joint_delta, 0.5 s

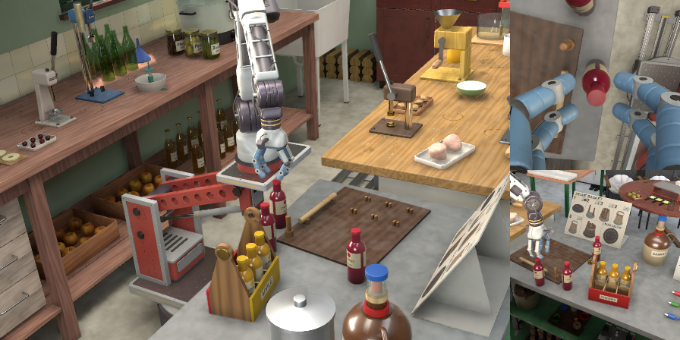R joints 49 0 135 -3 42 126, 514 -267 200, 1 -6 -100, -99 -13 0, 38, tips 18 -27 147, 18 27 147, -18 27 147, -18 -27 147. Torso joints 385. Base. Camera 1475 -1804 1110, -50 75 -44, 85 52 -8

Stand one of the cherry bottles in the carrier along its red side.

R501524519498458501500t500500500i500500500m500500500r500500500 B500500500
